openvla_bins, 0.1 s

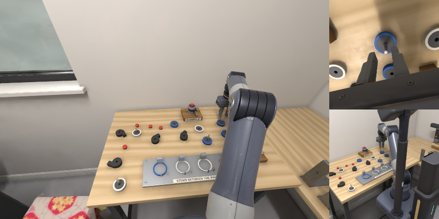R 341 30 785, 0 79 62, 100 -5 7, 28. Base. Camera 584, 0 -78 -62

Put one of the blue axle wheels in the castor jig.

129 132 131 128 128 128 64 128 128 128
